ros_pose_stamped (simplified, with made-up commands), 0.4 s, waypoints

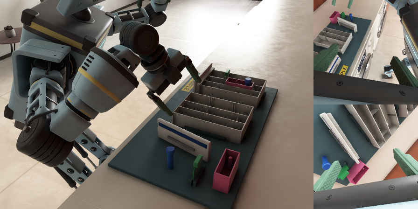R 489 -374 202, 48 24 -84, 63 58 52, 110. L 374 91 341, -7 -84 -54, -95 21 -21, 110. Base. Camera 487 -1032 593, -9 84 -54, 100 8 -3
right_pose: {position: {x: 0.4892, y: -0.3743, z: 0.2019}, orientation: {x: 0.405, y: 0.871, z: 0.219, w: 0.174}}
right_gripper: {position: 0.1100}
left_pose: {position: {x: 0.3741, y: 0.0906, z: 0.3413}, orientation: {x: 0.508, y: -0.716, z: 0.368, w: 0.308}}
left_gripper: {position: 0.1100}
base: {forward: 0.0000, left: 0.0000, turn_left: 0.000}

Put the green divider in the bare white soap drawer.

right_pose: {position: {x: 0.5120, y: -0.4417, z: 0.1547}, orientation: {x: 0.265, y: 0.944, z: 0.043, w: 0.194}}
left_pose: {position: {x: 0.3742, y: 0.0906, z: 0.3412}, orientation: {x: 0.508, y: -0.716, z: 0.368, w: 0.308}}
